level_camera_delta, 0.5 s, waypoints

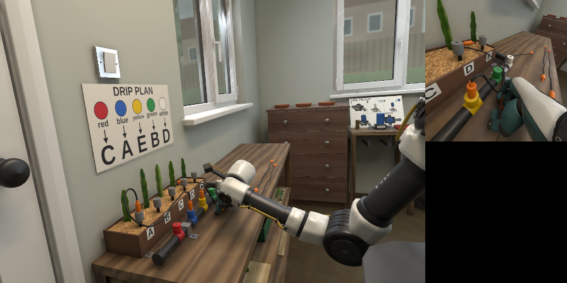R -19 408 842, -43 90 7, 13 -1 99, 13, tips 18 27 106, 18 66 107, 6 44 74, -10 40 66, -21 39 60. Base. Camera 409, -1 18 98, 100 8 0

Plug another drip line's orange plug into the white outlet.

R537503489499454499501t500500500i499503502m500500500r500500500l501500499 B500500500
